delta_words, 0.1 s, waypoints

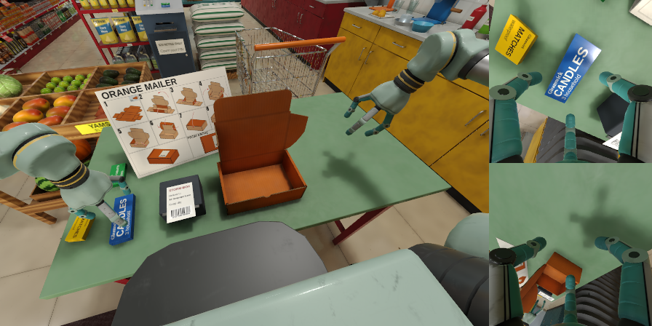R 363 376 468, -33 94 10, 22 18 -96, 85, tips 0 -50 146, 44 25 147, -44 25 147. L -365 469 221, 0 100 0, 21 0 98, 97, tips 0 57 146, 49 -28 147, -48 -28 147. Base. Camera 548, 0 77 64, 100 0 0

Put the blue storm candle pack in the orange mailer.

R right 0 ccw 1t500500500i500500500m500500500 L right 3 down 61 away 9 tipright 1 close 23t500493500i487508500m513508500 B500501500
